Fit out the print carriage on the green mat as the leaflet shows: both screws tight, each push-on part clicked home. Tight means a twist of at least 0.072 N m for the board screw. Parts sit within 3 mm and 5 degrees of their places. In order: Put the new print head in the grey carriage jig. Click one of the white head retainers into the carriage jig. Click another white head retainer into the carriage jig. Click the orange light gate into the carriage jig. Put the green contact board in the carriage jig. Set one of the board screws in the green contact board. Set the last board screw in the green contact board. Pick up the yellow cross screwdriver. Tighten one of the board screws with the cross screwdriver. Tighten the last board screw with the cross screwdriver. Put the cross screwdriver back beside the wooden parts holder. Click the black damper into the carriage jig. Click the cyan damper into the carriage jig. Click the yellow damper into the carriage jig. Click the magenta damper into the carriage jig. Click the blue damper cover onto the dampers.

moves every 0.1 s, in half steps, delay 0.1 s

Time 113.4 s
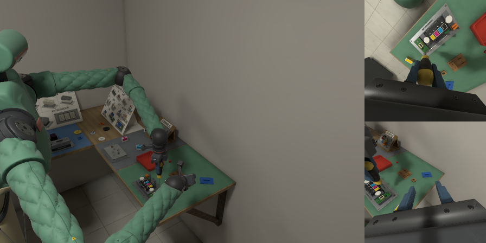C529 R518728523531547583592465486052e439685368 L479745552500600500524500597029e411647651

L496496501498386500500
L498496502498384500500
L498498502500384500500
L498498500500384500500
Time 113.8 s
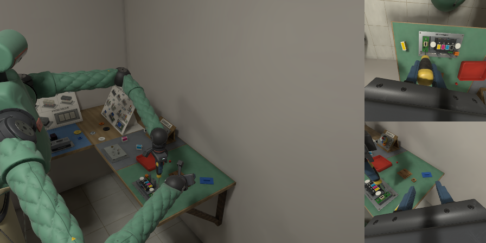C529 R518728523531547583592465486052e439685368 L479744552500600500445500584029e410649652

L496496499500382500500e503518493
L496496501500382500500
L498496502500384498500
L496498501500384498500
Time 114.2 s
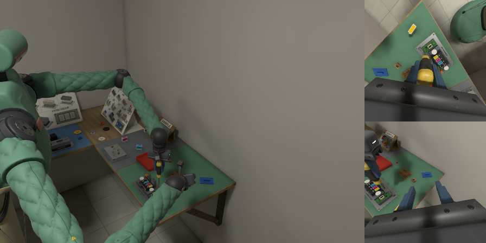C529 R518728523531547583592465486052e439685368 L479744552500600500401500515029e410652652

L498496500500384500500
L498498500500382500500e504524491
L498498502500384500500
L496496501500410500500
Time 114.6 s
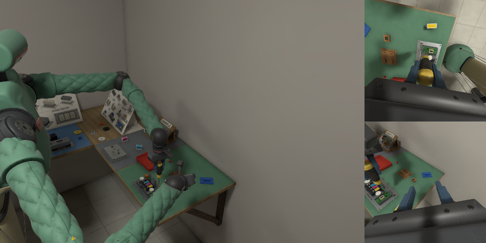C529 R518728523531547583592465486052e439685368 L479744552500600500423500437029e409656653

L496496501500438500500
L496498501500458498500
L498498502500462498500
L498496502500462500500e506506491
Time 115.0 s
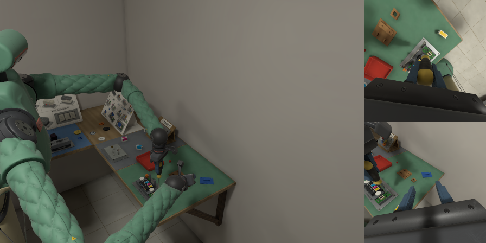C529 R518728523531547583592465486052e439685368 L479744552500600500464500407029e408659653

L498496502500462500500
L498496500500462500500
L496498499500462500500
L498496502500462500500
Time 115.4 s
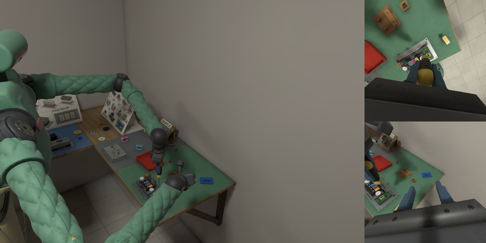C529 R518728523531547583592465486052e439685368 L479744552500600500490500400029e408659653

L498496502500462500500
L496496501498462500500
L496496501500462500500
L496496501500444500500
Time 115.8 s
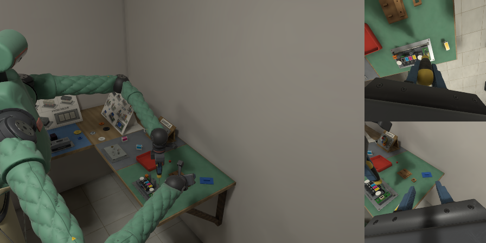C529 R518728523531547583592465486052e439685368 L479744552500600500518500402029e408661654

L498496500500412500500
L498498502500392500500e499526494
L498498502500384500500
L496502499500404500500
